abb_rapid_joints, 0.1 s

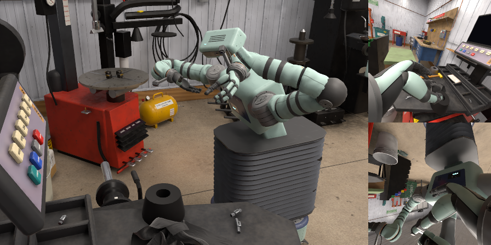R joints 85 80 -42 129 -26 63 -45, 390 -39 956, -9 94 32, -75 15 -64, 81, tips 13 -10 103, 18 89 104, 3 90 105. L joints 85 129 -16 136 -148 119 -68, 482 403 1066, 88 8 -47, 6 -100 -6, 50, tips 13 -9 105, 18 -72 106, 4 -71 105. Torso joints 38. Camera 878 1278 1403, -30 -86 -41, -95 33 1
T_ROB_R: MoveAbsJ [85.5,79.9,-42.2,129.3,-26.1,62.7,-44.7], vmax, fine, tool0;
T_ROB_R: g_MoveTo 80.6;
T_ROB_R: Set_thumb [12.6,-10.4,103.3];
T_ROB_R: Set_index [17.8,89.0,104.3];
T_ROB_R: Set_middle [3.4,89.7,105.3];
T_ROB_L: MoveAbsJ [84.6,129.4,-15.8,135.7,-148.2,119.4,-68.0], vmax, fine, tool0;
T_ROB_L: g_MoveTo 50.2;
T_ROB_L: Set_thumb [12.9,-8.6,104.6];
T_ROB_L: Set_index [17.6,-72.2,105.5];
T_ROB_L: Set_middle [3.5,-70.6,105.3];
Set_torso [38.0];

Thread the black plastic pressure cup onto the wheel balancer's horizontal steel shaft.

T_ROB_R: MoveAbsJ [83.2,77.6,-43.0,127.3,-22.6,63.0,-43.8], vmax, fine, tool0;
T_ROB_R: Set_thumb [12.6,-10.3,103.3];
T_ROB_R: Set_middle [3.4,89.6,105.3];
T_ROB_L: MoveAbsJ [87.2,128.3,-27.7,133.2,-147.8,111.0,-68.9], vmax, fine, tool0;
T_ROB_L: g_MoveTo 48.4;
T_ROB_L: Set_thumb [12.9,-9.9,104.6];
T_ROB_L: Set_index [17.6,-72.2,104.5];
T_ROB_L: Set_middle [3.5,-69.6,105.3];
